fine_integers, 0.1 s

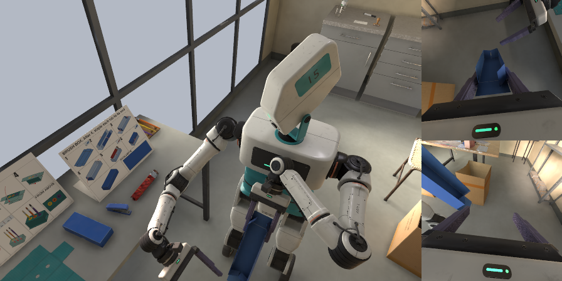R 558 -68 932, 5 83 -56, 100 -5 0, 128. L 336 9 1026, 56 -3 -83, -5 -100 0, 72. Base. Camera 829 80 1919, -64 -33 -69, -46 89 0
55843,-6782,93248,-16802,-15984,-8968,12796,33554,863,102579,29883,-749,9095,7196,0,0,0

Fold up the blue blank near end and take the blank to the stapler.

55813,-6827,93258,-16790,-15983,-8967,12800,33514,803,102603,29880,-752,9122,6356,5599,-372,-1217
